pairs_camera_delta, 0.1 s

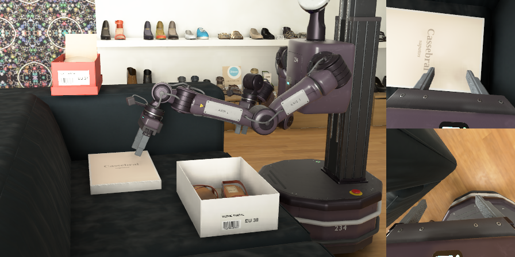R 198 11 1970, -23 97 5, 32 2 95, 110. L -187 68 1603, -41 90 14, -24 -25 94, 71. Camera 537, 1 -97 -25

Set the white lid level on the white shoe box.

R: position x=+0 y=+0 z=+0 rotation rx=+0.0 ry=+0.0 rz=+0.0 | L: position x=-17 y=+6 z=-38 rotation rx=-0.4 ry=-1.7 rz=+1.5 grip=+24
